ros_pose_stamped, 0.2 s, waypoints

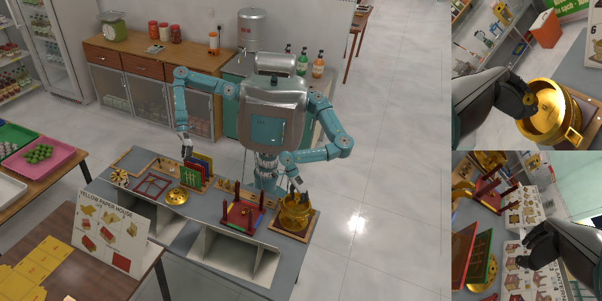R 432 -394 247, 38 -13 -92, 68 71 18, 28, tips 15 25 124, 20 68 125, 4 68 125. L 508 226 183, -1 1 -100, -51 -86 -1, 25, tips 15 -26 124, 21 -66 126, 4 -65 125. Base. Camera 1635 196 1404, -73 -22 -64, -28 96 -1
right_pose: {position: {x: 0.4319, y: -0.3941, z: 0.2473}, orientation: {x: 0.378, y: 0.903, z: 0.015, w: 0.204}}
right_gripper: {position: 0.0277}
right_thumb: {thumb_x: 0.0149, thumb_y: 0.0253, thumb_z: 0.1240}
right_index: {index_x: 0.0205, index_y: 0.0679, index_z: 0.1249}
right_middle: {middle_x: 0.0038, middle_y: 0.0680, middle_z: 0.1254}
left_pose: {position: {x: 0.5075, y: 0.2264, z: 0.1825}, orientation: {x: -0.965, y: 0.262, z: 0.005, w: 0.004}}
left_gripper: {position: 0.0250}
left_thumb: {thumb_x: 0.0154, thumb_y: -0.0257, thumb_z: 0.1240}
left_index: {index_x: 0.0214, index_y: -0.0662, index_z: 0.1256}
left_middle: {middle_x: 0.0038, middle_y: -0.0652, middle_z: 0.1250}
base: {forward: 0.0000, left: 0.0000, turn_left: 0.000}

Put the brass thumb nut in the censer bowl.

right_pose: {position: {x: 0.4315, y: -0.3934, z: 0.2483}, orientation: {x: 0.377, y: 0.904, z: 0.015, w: 0.204}}
right_gripper: {position: 0.0280}
right_thumb: {thumb_x: 0.0149, thumb_y: 0.0244, thumb_z: 0.1247}
left_pose: {position: {x: 0.5075, y: 0.2267, z: 0.1549}, orientation: {x: -0.965, y: 0.264, z: 0.002, w: 0.004}}
left_gripper: {position: 0.0110}
left_thumb: {thumb_x: 0.0162, thumb_y: -0.0343, thumb_z: 0.1222}
left_index: {index_x: 0.0211, index_y: -0.0611, index_z: 0.1243}
left_middle: {middle_x: 0.0040, middle_y: -0.0618, middle_z: 0.1239}
base: {forward: -0.0001, left: -0.0002, turn_left: 0.000}
